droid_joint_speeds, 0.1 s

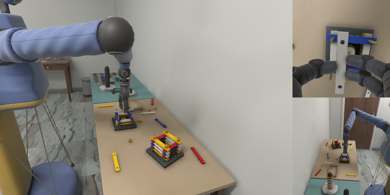R joints 104 44 -115 122 -72 0 79, 629 -227 122, 0 0 -100, 6 100 0, 14, tips 0 -19 158, 15 17 160, -15 17 160. Torso joints 681. Base. Camera 355 -1170 644, 38 84 -40, 92 -39 5

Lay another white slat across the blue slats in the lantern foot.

[-0.01, 0.04, -0.01, 0.00, 0.00, 0.00, 0.01, 1.00, 0.000, 0.000, 0.000, 0.000, 0.000, 0.000, 0.000, 0.000, 0.000, 0.000, 0.000, 0.000, 0.00]
